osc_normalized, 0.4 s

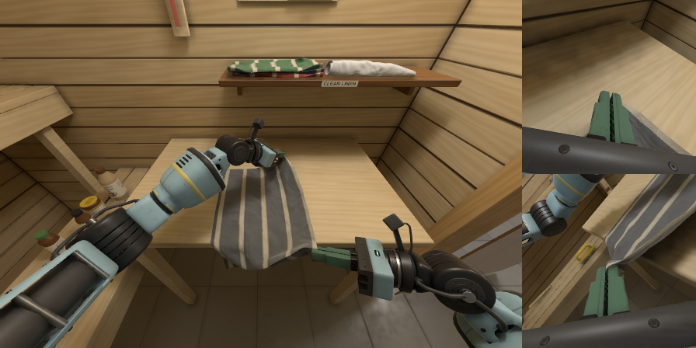R 379 -122 884, 32 91 -28, 78 -42 -47, 2. L 721 -68 903, 56 -69 -46, -78 -63 0, 2. Base. Head 0 42. Camera 216 0 1261, 74 0 -67, 0 -100 0

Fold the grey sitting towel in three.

[0.002, -0.205, -0.205, 0.075, -0.271, -0.027, 0.99, -0.009, -0.164, -0.163, -0.014, -0.007, 0.045, 0.90, 0.000, 0.000, 0.000, 0.000, 0.000]
